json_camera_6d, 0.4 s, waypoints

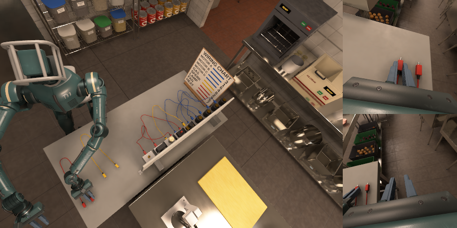R -676 584 877, 32 83 45, -77 51 -39, 24. L -507 533 1051, 34 81 47, -75 54 -39, 13. Base. Camera 1267, 19 -39 -90
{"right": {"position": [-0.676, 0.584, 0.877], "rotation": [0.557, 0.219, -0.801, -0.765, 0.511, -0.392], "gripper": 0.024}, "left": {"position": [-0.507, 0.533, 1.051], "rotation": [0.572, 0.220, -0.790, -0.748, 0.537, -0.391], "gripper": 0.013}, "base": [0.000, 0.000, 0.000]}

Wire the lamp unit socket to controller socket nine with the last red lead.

{"right": {"position": [-0.675, 0.584, 0.878], "rotation": [0.557, 0.219, -0.801, -0.765, 0.511, -0.392], "gripper": 0.024}, "left": {"position": [-0.507, 0.522, 1.035], "rotation": [0.572, 0.219, -0.790, -0.747, 0.537, -0.392], "gripper": 0.000}, "base": [0.000, 0.000, 0.000]}
